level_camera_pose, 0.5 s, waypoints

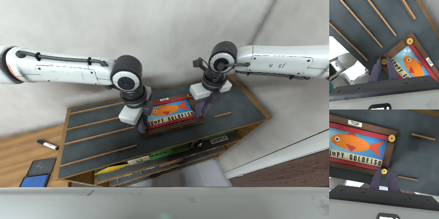R 151 438 293, 0 100 0, 94 0 34, 20. L -82 436 228, 0 100 0, 28 0 96, 20. Base. Head 0 54. Camera 484, 0 81 58, 100 0 0
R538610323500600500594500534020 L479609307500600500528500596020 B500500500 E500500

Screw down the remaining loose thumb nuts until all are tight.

R538609323500600500600500492012 L479609307500600500565500576012 E499500
